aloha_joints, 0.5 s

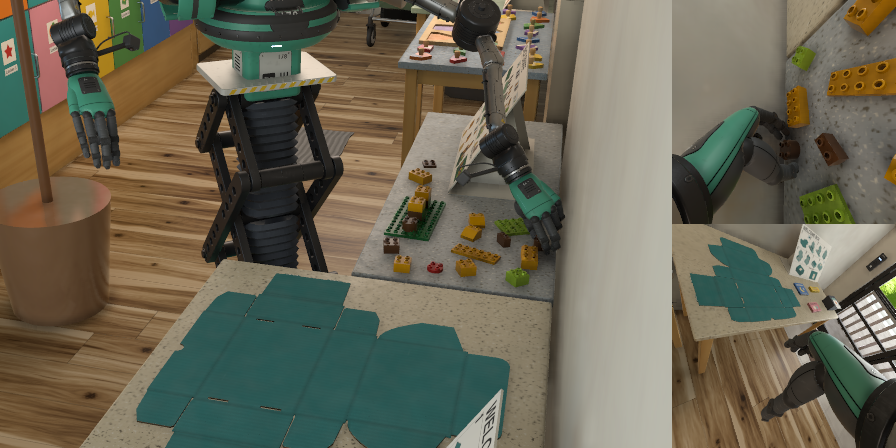R joints 16 138 -53 129 -24 5 141, 329 -461 241, 0 0 -100, 100 0 0, 96, tips 15 -12 123, 21 106 124, 4 106 125, -13 107 122, -28 104 102. L joints 69 43 -100 67 30 -39 48, 614 342 18, 7 39 -92, -99 14 -1, 45, tips 15 -16 124, 24 -76 125, 7 -77 125, -10 -41 66, -22 -40 59. Torso joints 312. Base. Camera 1891 -763 843, -81 40 -44, 44 90 2
[1.213, 0.750, -1.749, 1.170, 0.526, -0.674, 0.844, 0.47, 0.015, -0.016, 0.124, 0.024, -0.076, 0.125, 0.007, -0.077, 0.125, -0.010, -0.041, 0.066, -0.022, -0.040, 0.059, 0.273, 2.414, -0.920, 2.244, -0.419, 0.079, 2.460, 1.00, 0.015, -0.012, 0.123, 0.021, 0.106, 0.124, 0.004, 0.106, 0.125, -0.013, 0.107, 0.122, -0.028, 0.104, 0.102, 0.312, 0.000, 0.000, 0.000]

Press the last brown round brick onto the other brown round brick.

[1.212, 0.748, -1.750, 1.165, 0.531, -0.674, 0.841, 0.33, 0.015, -0.024, 0.124, 0.023, -0.069, 0.125, 0.007, -0.070, 0.125, -0.010, -0.041, 0.065, -0.021, -0.040, 0.059, 0.272, 2.415, -0.918, 2.244, -0.419, 0.079, 2.460, 1.00, 0.015, -0.012, 0.123, 0.021, 0.106, 0.124, 0.004, 0.106, 0.125, -0.013, 0.107, 0.122, -0.028, 0.104, 0.102, 0.311, 0.000, 0.000, 0.000]
